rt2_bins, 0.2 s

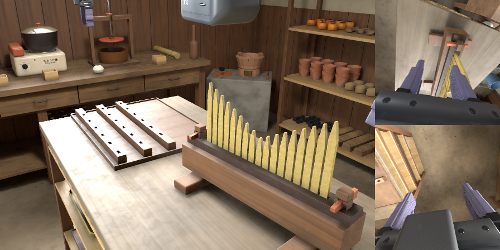R 397 -431 1193, 0 0 -100, 0 -100 0, 94. L 138 830 1142, 14 -18 -97, 97 22 10, 50. Base. Camera 706 1200 1376, -40 -83 -39, -90 44 -1

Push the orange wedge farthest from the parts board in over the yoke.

1 128 128 128 128 128 128 0 128 128 128 128 128 128 118 128 128 128
